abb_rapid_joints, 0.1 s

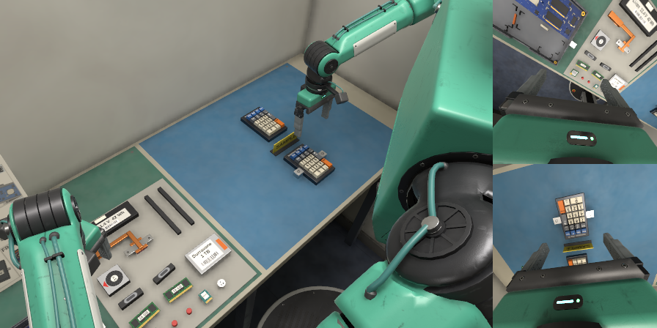R joints 8 76 -45 128 60 -73 -106, 319 -368 169, -8 4 -100, 41 91 0, 110. L joints 46 50 -52 103 64 -97 42, 560 309 257, 0 0 -100, 0 -100 0, 110. Torso joints 870. Base. Camera 214 486 943, 21 -62 -76, -92 -39 6
T_ROB_R: MoveAbsJ [7.9,76.1,-45.1,128.3,59.7,-73.0,-106.4], vmax, fine, tool0;
T_ROB_R: g_MoveTo 110.0;
T_ROB_L: MoveAbsJ [45.7,49.6,-52.0,103.0,64.0,-97.0,42.3], vmax, fine, tool0;
T_ROB_L: g_MoveTo 110.0;
Set_torso [870.1];
Set_base [0.0,0.0,0.0];

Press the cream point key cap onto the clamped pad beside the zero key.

Stop;
